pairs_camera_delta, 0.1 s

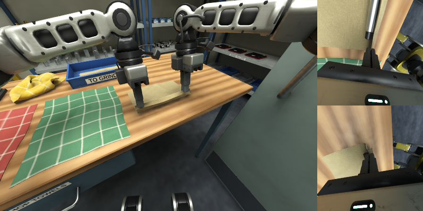R 101 -66 406, 11 85 52, 44 43 -79, 2. L -61 -8 343, 10 85 52, 44 43 -79, 2. Base. Head -3 43. Camera 1120, 0 -73 -68

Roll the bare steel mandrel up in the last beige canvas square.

R: position x=-4 y=-3 z=+4 rotation rx=-2.0 ry=+0.6 rz=-0.7 grip=+2 | L: position x=-3 y=-4 z=+5 rotation rx=-2.0 ry=+0.7 rz=-0.8 grip=+2 | base forward=+0 left=+0 turn_left=+0.0 | head pan=+0.1 tilt=+0.0
